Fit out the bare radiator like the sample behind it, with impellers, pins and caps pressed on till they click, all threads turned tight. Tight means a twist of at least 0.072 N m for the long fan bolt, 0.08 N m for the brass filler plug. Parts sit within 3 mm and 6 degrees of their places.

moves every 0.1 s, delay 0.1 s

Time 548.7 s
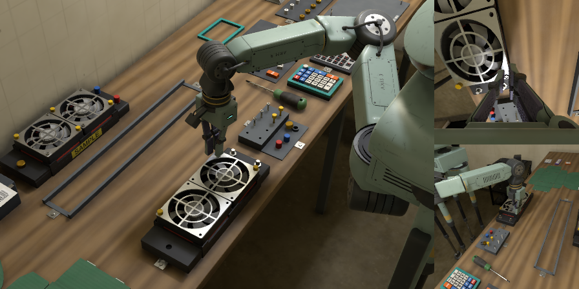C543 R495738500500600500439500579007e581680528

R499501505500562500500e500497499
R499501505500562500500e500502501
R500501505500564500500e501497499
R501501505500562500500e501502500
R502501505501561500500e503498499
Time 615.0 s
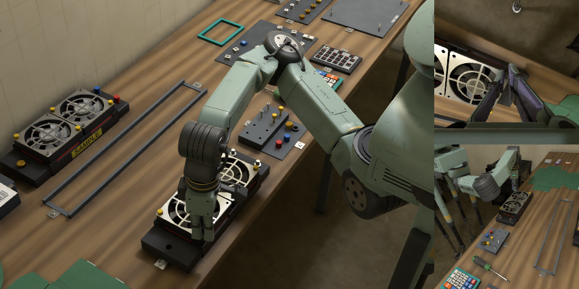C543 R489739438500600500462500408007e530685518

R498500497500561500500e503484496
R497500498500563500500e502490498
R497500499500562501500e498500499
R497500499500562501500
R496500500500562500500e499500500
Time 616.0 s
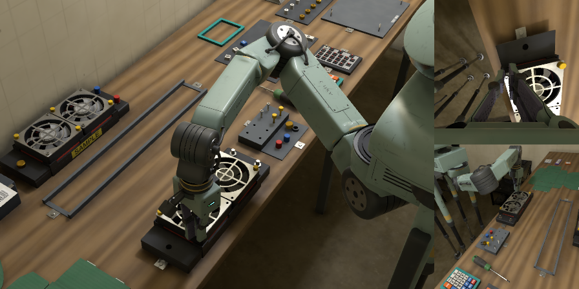C543 R486739438501600500451500587007e530680516

R499500503500561500500e504497501
R500500503500562500500e502502502
R501500503501562500500e504497502
R502500503500562500500e503501502
R502500503500562500500e504498501
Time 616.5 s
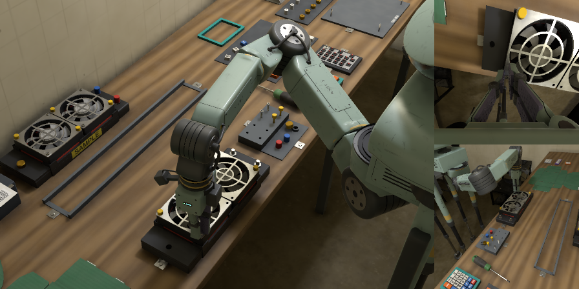C543 R486739439500600500547500588007e532680517

R503500502500562500500e502501501
R503500501500562500500e505492499
R503500501500561500500
R503500500500548500500
R501500500500526500500
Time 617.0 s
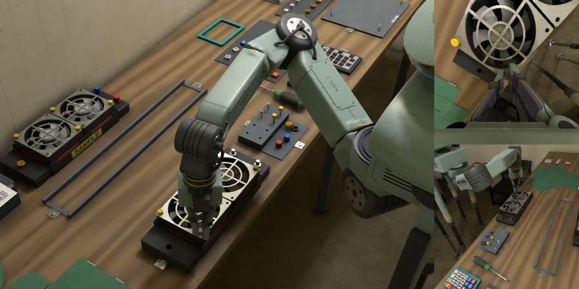C543 R487739440500600500600500499007e535676517

hold
hold
R500500500500500500510
R500500500500500500506
hold
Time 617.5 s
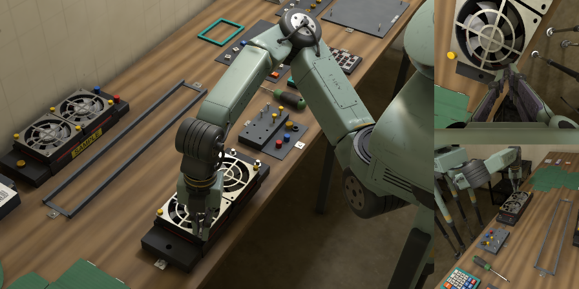C543 R487739440500600500599500485009e536672516

hold
R500500500500496500500
R498499500500475500500e493515504
R497499500500452500500
R497500499500441499500
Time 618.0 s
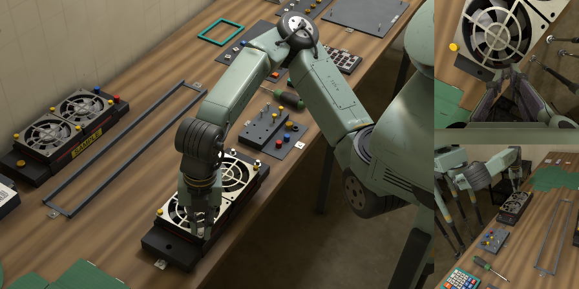C543 R487739440500600500600500510013e535675517

R497501498501439500500
R497500497500438500500e485528501
R498500497500438500500
R499501497500439500500
R500500497500438500500e493508497
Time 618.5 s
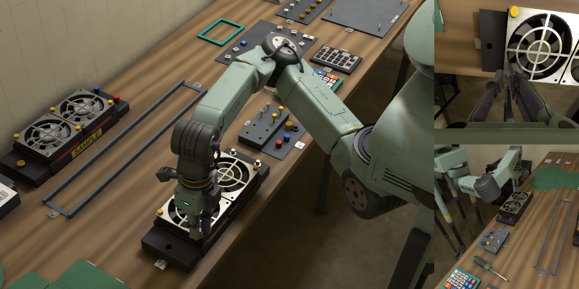C543 R486739439500600500525500597013e527691518

R500500497500439500500
R501500497500438500500e497500498
R501501497500439500500e498499498
R502500497500439501500e500495498
R503500498500439500500e500500500
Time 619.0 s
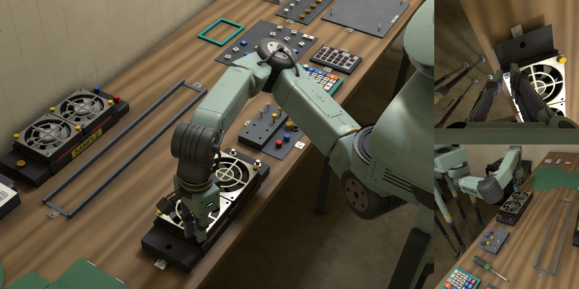C543 R486739438500600500432500573013e526692517

R503499499500438500500e501498500
R504500499500438500500e500501500
R504500500500438500500e502498501
R503500501500438500500e502500501
R503500502500439500500e503499501
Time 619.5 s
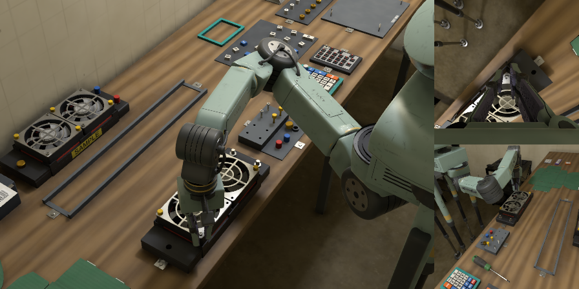C543 R488739437500600500405500470013e526691517

R503500502500438500500e502503502
R502500503500437500500e503501502
R501501503500439500500e502502501
R501501503500442500486e502502501
R500500502500463500500
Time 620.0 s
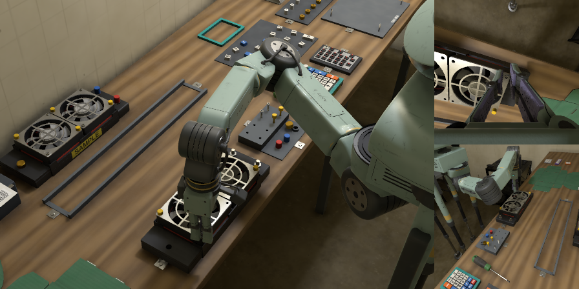C543 R489739438500600500494500400013e528692519

R500500501500486500500
hold
hold
hold
hold
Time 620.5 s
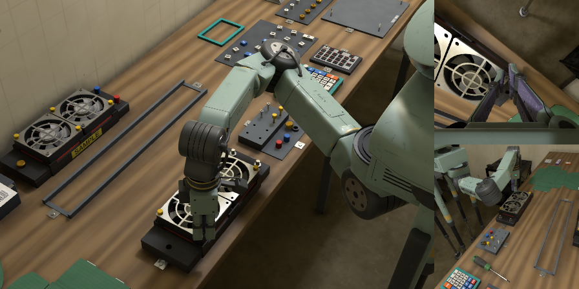C543 R489739439500600500507500400008e528693519

hold
R500500500501505500500
R500500499500525500500e503485497
R499500497500547500500
R499500497500560500500
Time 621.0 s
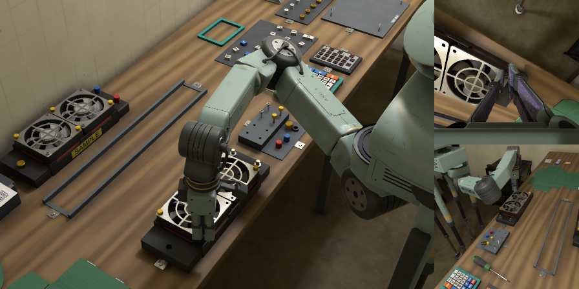C543 R489739438500600500472500404007e529688518

R498500497500561500500
R497500498500562500500e505479495
R497500498500562500500e501489496
R497500499500562500500e497500498
R496500500500562500500e498499498
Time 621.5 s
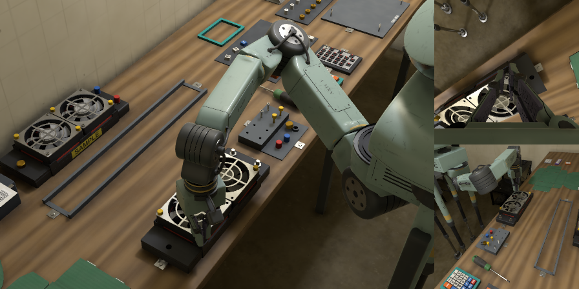C543 R487739437500600500402500482007e530680516

R496500500500562500500e498503500
R497500501500562500500e501497499
R497500502500562500500e500500500
R498500502500562500500e501500501
R498500503500561500500e500502501
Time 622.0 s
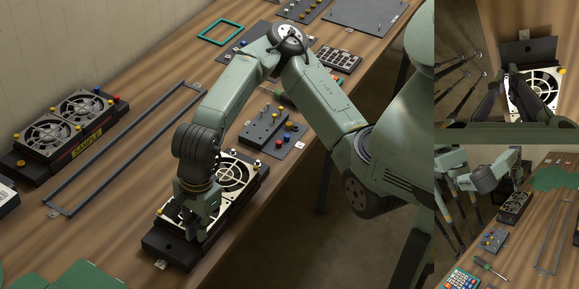C543 R486739438500600500441500581007e530680516

R499500503500562500500e501503502
R500500503500562500500e503499501
R500499503500562500500e503499501
R501499503500561500500e504497501
R502499503500561500500e502503502
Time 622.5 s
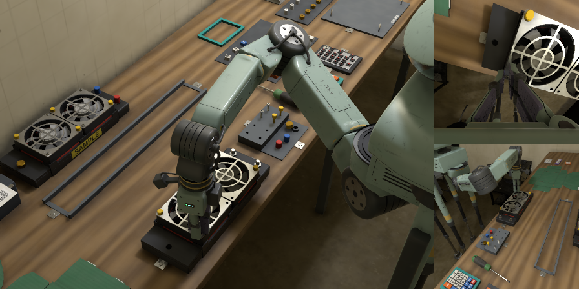C543 R486739439500600500547500588007e532680517

R502499502500562500500e504497501
R503499502500563500500e503500502
R503499501500563500500e504494500
R503499500500557500500
R502499500500536500500
